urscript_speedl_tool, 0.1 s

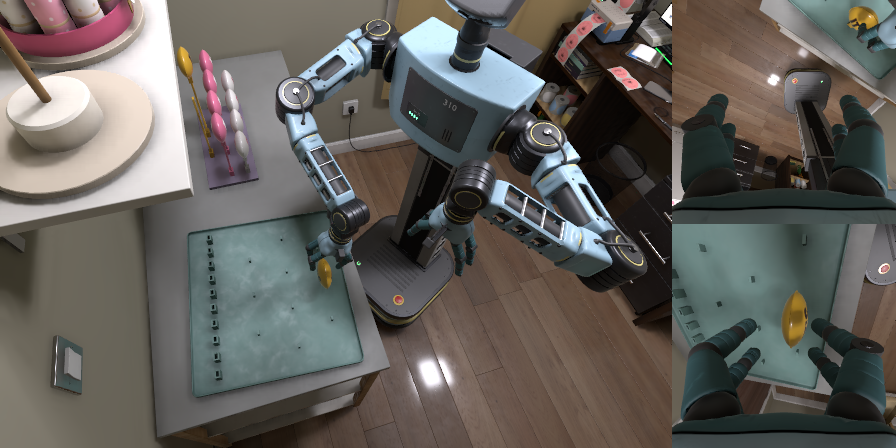R 4 1006 490, -26 97 -4, 94 26 20, 56, tips 19 -36 131, 19 36 131, -19 36 131, -19 -36 131. L 253 778 418, 0 100 0, -70 0 72, 112, tips 19 66 131, 19 -66 131, -19 -66 131, -19 66 131. Base. Camera 1157, 3 86 52, 100 -3 0

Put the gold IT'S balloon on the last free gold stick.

speedl(in_tool([-0.013, 0.006, 0.003, 0.00, 0.00, 0.00]), a=5) # right
rq_move(127) # right
set_thumb([0.000, 0.000, 0.000]) # right
set_index([0.000, 0.000, 0.000]) # right
set_middle([0.000, 0.000, 0.000]) # right
set_ring([0.000, 0.000, 0.000]) # right
speedl(in_tool([0.000, 0.000, 0.000, 0.00, 0.00, 0.00]), a=5) # left
rq_move(0) # left
set_thumb([0.000, 0.000, 0.000]) # left
set_index([0.000, 0.000, 0.000]) # left
set_middle([0.000, 0.000, 0.000]) # left
set_ring([0.000, 0.000, 0.000]) # left
set_base([0.000, 0.000, 0.00])
